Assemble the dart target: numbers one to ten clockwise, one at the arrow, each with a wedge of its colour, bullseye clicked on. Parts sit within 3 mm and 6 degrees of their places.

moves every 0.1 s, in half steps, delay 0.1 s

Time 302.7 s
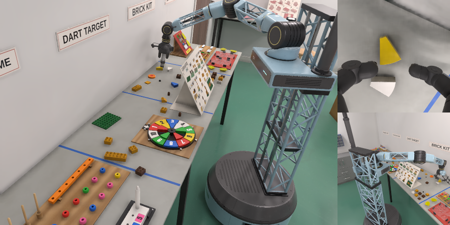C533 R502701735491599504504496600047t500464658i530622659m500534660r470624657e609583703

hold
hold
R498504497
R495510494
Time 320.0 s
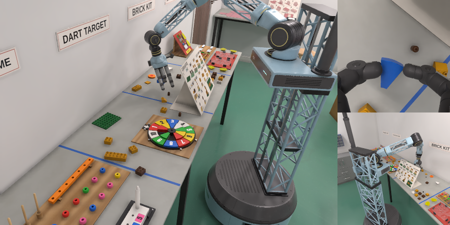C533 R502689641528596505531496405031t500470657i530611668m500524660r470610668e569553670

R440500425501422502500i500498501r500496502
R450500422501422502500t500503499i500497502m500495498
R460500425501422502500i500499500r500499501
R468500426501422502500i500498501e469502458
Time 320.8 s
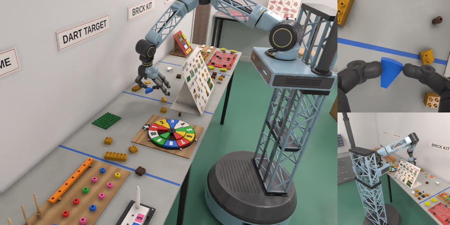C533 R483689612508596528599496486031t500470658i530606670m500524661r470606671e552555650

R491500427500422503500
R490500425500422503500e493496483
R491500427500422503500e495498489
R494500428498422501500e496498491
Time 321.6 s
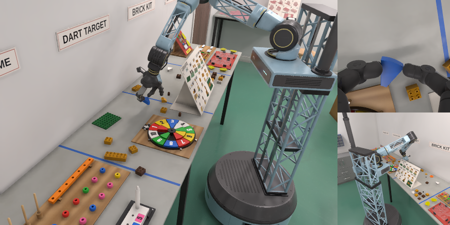C533 R479689582478596518556497583031t500470658i530605671m500524660r470606671e548552643

R523498423498422501500
R528498423497422500500e502502506
R532500422496422501500
R535500420496422501500
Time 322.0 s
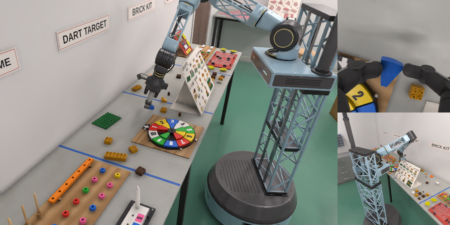C533 R483689566471596504504497600031t500470658i530605671m500524660r470606671e548551641

R537498418498422501500
R537498418498424501500e494506492
R536500421497424500500e492510489
R537500426496426498500e490502480
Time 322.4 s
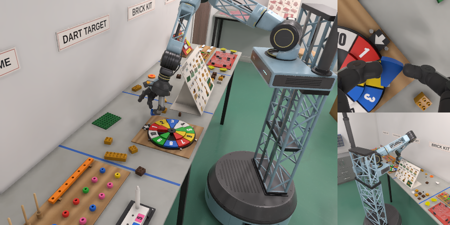C533 R490689549473595487451498587031t500470658i530605671m500524660r470606671e547551639

R537498428497428500500
R537500428497432500500
R539502432497432500500
R539500432497432500500
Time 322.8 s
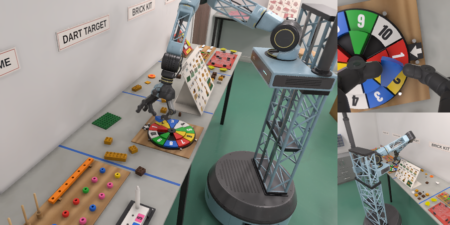C533 R498689533484595475415499553031t500470658i530605671m500524660r470606671e544553635

R546500427499428498500
R549502425499426498500
R546514431500432500500
R541528440500444500500
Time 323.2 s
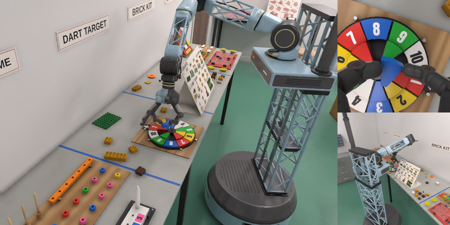C533 R507690518499595469400500505031t500470658i530605671m500524660r470606671e540563632

R528532460499462498500
R513530483
R502516499
R500506503m500496498
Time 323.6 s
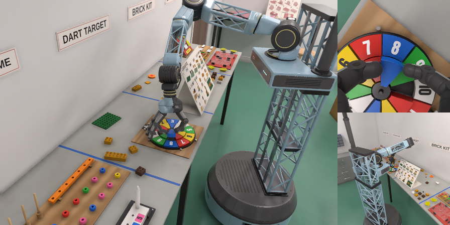C533 R513695510508595470403501477031t500470658i530605671m500524660r470606671e536573627

R500500500i500502499r500501499
Ri500503499r500503498
Ri500504498
R498500501r500503498
hold
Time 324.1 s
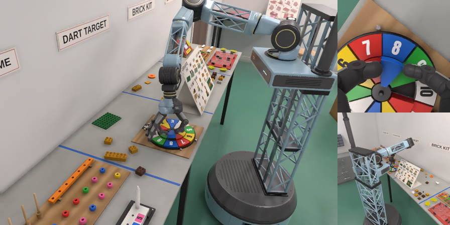C533 R513696510508595470403501477031t500470658i530608669m500524660r470608669e536574627

R500502500507498502500
R502504499515496507500
R502506496515496507500
R502508499508498504500
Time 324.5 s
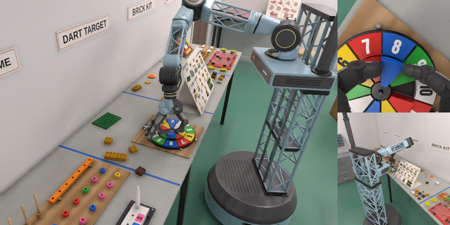C533 R513697510507596474403500476031t500470658i530609669m500524660r470609668e535572624

R499512506
R500512503i500501499r500501500
R500512497
R499510496
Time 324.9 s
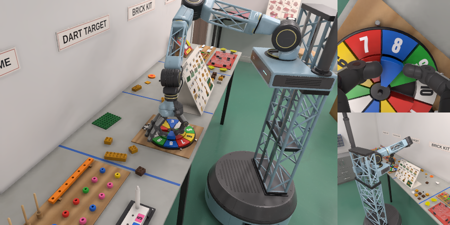C533 R513699510505597478403500475031t500470658i530609668m500524660r470610668e534571621

R500508497
R502506499
hold
R501500502
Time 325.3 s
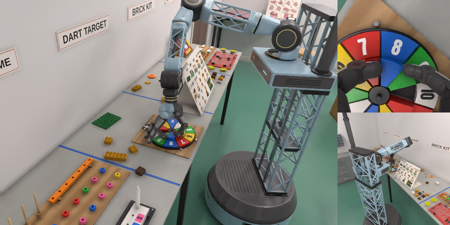C533 R513701510505597478403500475031t500470658i530610668m500524660r470611668e534572620

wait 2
Rt500502499m500497499
Rt500501500m500499500
R500498500t500499500m500501500
hold
Rt500498500
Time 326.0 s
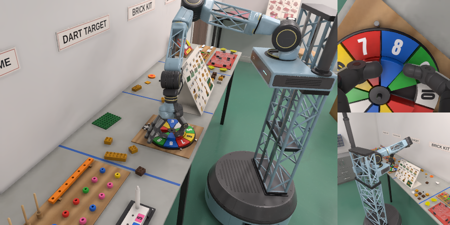C533 R513701510505597478403499475031t500470658i530610668m500524661r470611668e534572620

Rt500498500i500506496m500504500r500506496
Rt500499500i500510494r500510493
Ri500511492r500510492
Rt500501500i500508494m500501500
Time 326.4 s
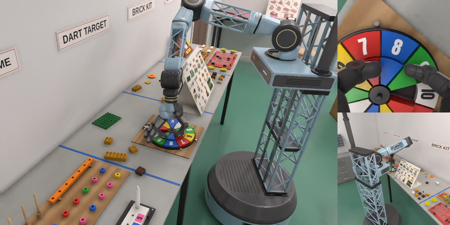C533 R513700510505597478403499475035t500469658i530615664m500527661r470616664e534572620

R500490500t500498500i500505496m500503500r500505496
R501478502t500495500i500503497m500506500r500505496
R497462512503508500500r500505496
R494450529503518500500i500501499r500503497
